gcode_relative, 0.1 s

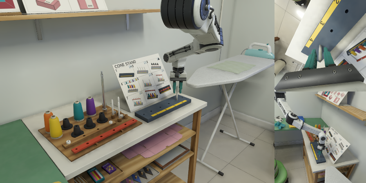R 490 -594 888, 0 0 -100, 93 37 0, 26. Base. Camera 176 641 1396, 40 -84 -38, -91 -42 -2

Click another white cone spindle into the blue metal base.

G91 G1 X0.3 Y-0.3 Z12.8
